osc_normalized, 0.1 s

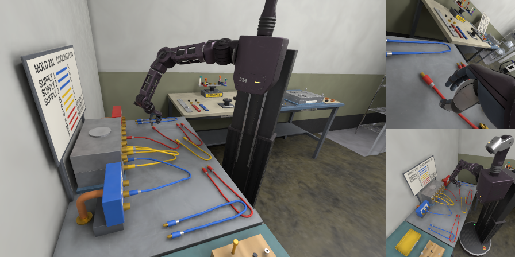R 158 -542 75, 0 -7 -100, -100 8 0, 26, tips 13 20 105, 20 59 105, 5 59 105, -8 33 56, -18 33 50. Base. Camera 909 234 572, -76 -49 -44, -57 82 7

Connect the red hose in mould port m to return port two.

[-0.039, -0.001, -0.048, 0.004, 0.033, -0.071, 0.36, 0.000, 0.000, 0.000, 0.000, 0.000, 0.000, 0.000, 0.000, 0.000, 0.000, 0.000, 0.000, 0.000, 0.000, 0.000, 0.000, 0.000, 0.000]
